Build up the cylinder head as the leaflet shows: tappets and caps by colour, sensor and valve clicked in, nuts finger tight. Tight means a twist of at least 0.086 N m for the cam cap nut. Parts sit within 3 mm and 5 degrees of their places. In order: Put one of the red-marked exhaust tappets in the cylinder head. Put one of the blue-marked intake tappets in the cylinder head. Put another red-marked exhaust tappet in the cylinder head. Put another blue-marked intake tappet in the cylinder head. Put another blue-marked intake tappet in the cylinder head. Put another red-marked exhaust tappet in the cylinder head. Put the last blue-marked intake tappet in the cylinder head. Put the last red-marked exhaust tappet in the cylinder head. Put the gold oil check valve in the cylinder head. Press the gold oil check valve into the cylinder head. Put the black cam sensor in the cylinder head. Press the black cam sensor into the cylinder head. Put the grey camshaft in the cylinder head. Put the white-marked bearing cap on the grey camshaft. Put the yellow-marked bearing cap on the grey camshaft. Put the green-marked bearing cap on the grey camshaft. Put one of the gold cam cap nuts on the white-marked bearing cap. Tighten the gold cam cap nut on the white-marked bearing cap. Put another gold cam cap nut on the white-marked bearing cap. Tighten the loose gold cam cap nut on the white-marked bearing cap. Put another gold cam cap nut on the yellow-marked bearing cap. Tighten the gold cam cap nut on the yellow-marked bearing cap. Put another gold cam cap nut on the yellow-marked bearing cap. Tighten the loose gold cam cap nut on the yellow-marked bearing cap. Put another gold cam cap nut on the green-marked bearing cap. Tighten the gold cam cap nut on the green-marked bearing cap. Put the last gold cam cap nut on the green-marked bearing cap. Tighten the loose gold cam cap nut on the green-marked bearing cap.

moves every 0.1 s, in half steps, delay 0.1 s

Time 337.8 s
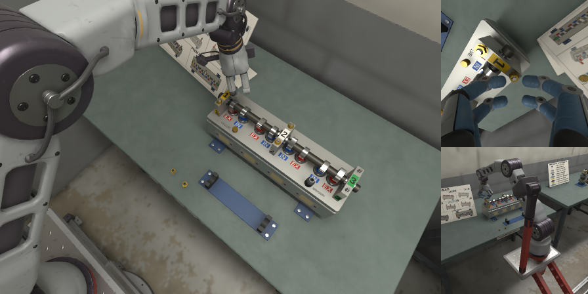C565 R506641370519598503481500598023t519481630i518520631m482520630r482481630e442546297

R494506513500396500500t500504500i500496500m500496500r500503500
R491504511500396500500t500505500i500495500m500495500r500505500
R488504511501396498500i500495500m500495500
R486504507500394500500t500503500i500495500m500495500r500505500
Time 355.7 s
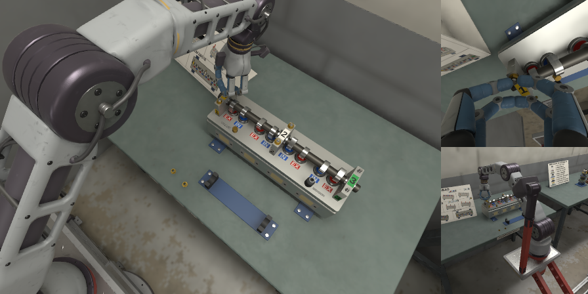C565 R497642368482598495527500404005t515491630i518512632m482505629r482495629e451556301

R499504517500622503500i497466467
R503506515500614500500i497466467
R504506511500572500500i497466468
R503506505500528500500i497468470r500529474
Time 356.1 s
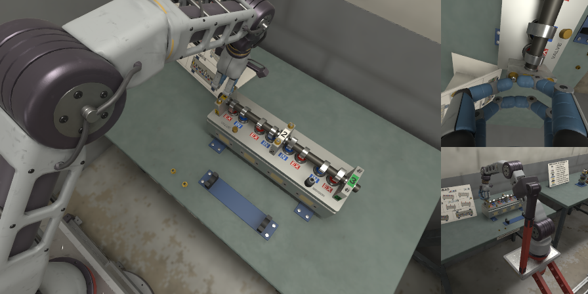C565 R496642372484598510448500415004t515490630i518511631m482505629r482495629e450552297

Rt504519483i497469472m500472475r500528476
Rt504515487i496473477m500476480r500524480
Rt504511491i495478482m500480485r500520485
Rt502508493i500483489m500485490r500515490
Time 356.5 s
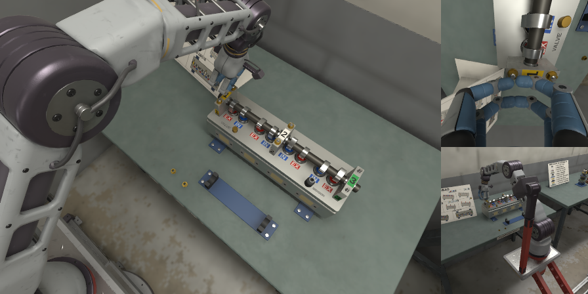C565 R495642373484598511443500418000t518492630i518508629m482505629r482495629e449551297

Rt500495499i500503498m500501496r500499496
Rt500498501i500502500m500501498r500499498
Rt500491502i500510502m500509500r500491500
Rt500503502i500497502m500493501r500507501
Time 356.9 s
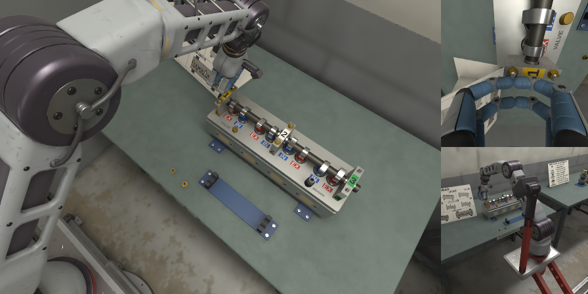C565 R494643373484598511444500417000t518492628i518506627m482507628r482493627e449551298

Rt500494504i500506504m500506503r500494503
Rt500489504i500508502m500508502r500492502
Rt501483504i500511501m500512501r500488501
Rt501483504
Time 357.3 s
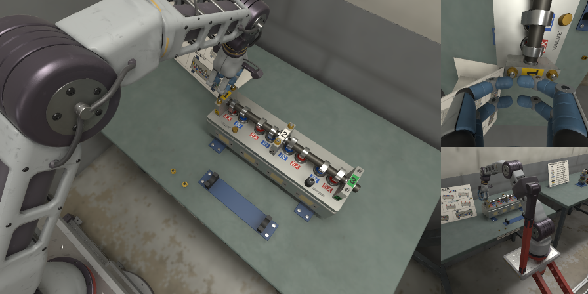C565 R496643373485598511443500418011t518486630i518514630m482514631r482487630e449551298

Rt500494500
Rt500503498
Rr500499500
R499500502t500504499
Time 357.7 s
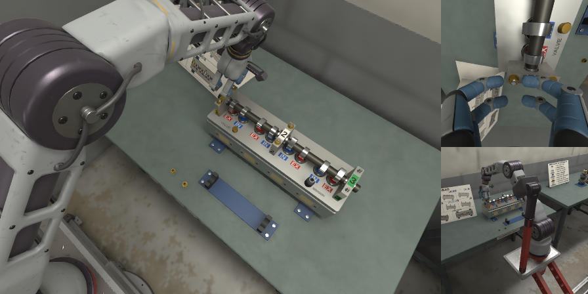C565 R497643372484598511443500418025t519478631i518519630m482519631r482481630e450551297

R496500505
hold
hold
hold
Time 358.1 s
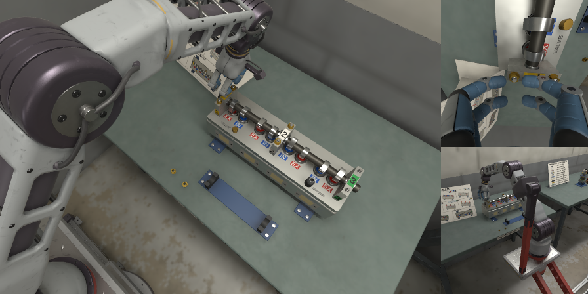C565 R496643373484598511444500417022t519481630i518519630m482519631r482481631e449551297

R498484499500498500500
R497468497500490500500t500499500i500502500m500501500r500499500
R491458492500468500500
R484460484500444500500i500501500
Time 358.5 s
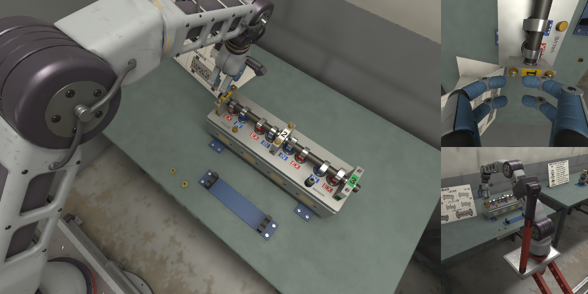C565 R496639372484598510448500414023t519480630i518520630m482520631r482480631e449550297

R478464476498422499500
R473472473498406499500
R471482473498398499500
R469486471498394499500
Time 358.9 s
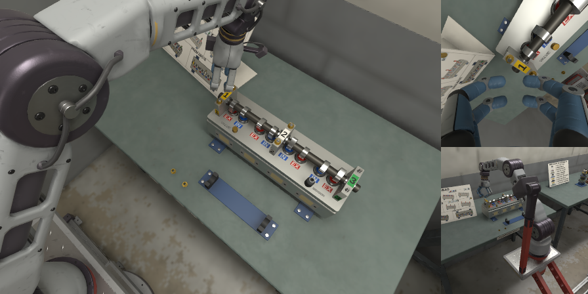C565 R491632367481598499505500400025t519480630i518520630m482520631r482480631e446548296

R468490470498394499500
R469494469500394500500
R468498470501394498500
R469500471501394498500
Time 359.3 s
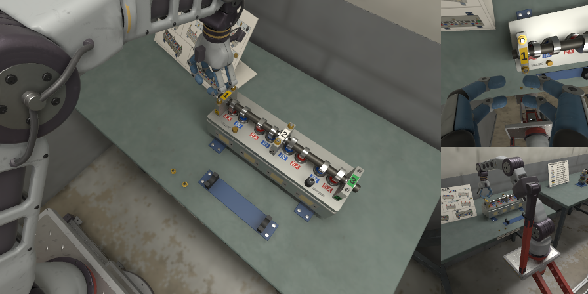C565 R485630360488598487574500432025t519480630i518520630m482520631r482480631e441543295

R468500470500396500500
R469502469500396500500
R469506469501394498500
R469508469501394498500
